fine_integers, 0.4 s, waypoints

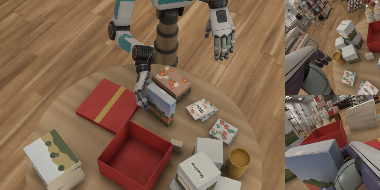R 546 -218 88, 73 48 -49, 54 -84 0, 62, tips 15 9 122, 21 86 123, 4 86 123, -12 87 120, -28 87 105. L 557 -22 381, 0 0 -100, -100 0 0, 93, tips 15 10 122, 21 -103 119, 4 -105 123, -13 -106 119, -28 -102 98. Camera 1308 -457 1204, -58 14 -80, 22 97 1
54589,-21751,8804,-23820,-7015,-14010,6225,1504,880,12212,2102,8599,12283,405,8613,12298,-1237,8664,11970,-2792,8725,10485,55721,-2216,38127,22217,-22193,-18,9310,1503,970,12203,2123,-10344,11904,399,-10497,12289,-1252,-10558,11938,-2835,-10155,9839

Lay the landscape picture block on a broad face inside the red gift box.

54563,-21740,8791,-23815,-7013,-14003,5126,1504,1380,12212,2101,7999,12283,405,8113,12298,-1237,8264,11970,-2792,8525,10585,55724,-2238,38124,22218,-22196,-13,9310,1503,970,12203,2123,-10344,11904,399,-10497,12289,-1252,-10558,11938,-2835,-10155,9839
